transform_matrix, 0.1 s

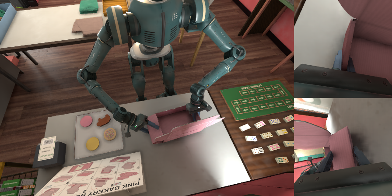R 517 -150 69, 47 74 -47, 2 -55 -84, 62. L 509 129 25, 49 1 -87, 2 -100 0, 9. Base. Camera 729 -233 831, -48 12 -87, 26 97 -1
right matrix: 0.881 0.022 0.473 0.517 -0.386 -0.546 0.744 -0.150 0.274 -0.838 -0.473 0.069; gripper: 0.062
left matrix: 0.869 0.024 0.494 0.509 0.021 -1.000 0.010 0.129 0.494 0.001 -0.869 0.025; gripper: 0.009
base: 0.000 0.000 0.000

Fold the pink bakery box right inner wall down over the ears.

right matrix: 0.875 0.024 0.484 0.516 -0.364 -0.625 0.690 -0.117 0.319 -0.780 -0.538 0.072; gripper: 0.059
left matrix: 0.865 0.023 0.502 0.510 0.021 -1.000 0.009 0.133 0.502 0.003 -0.865 0.014; gripper: 0.000
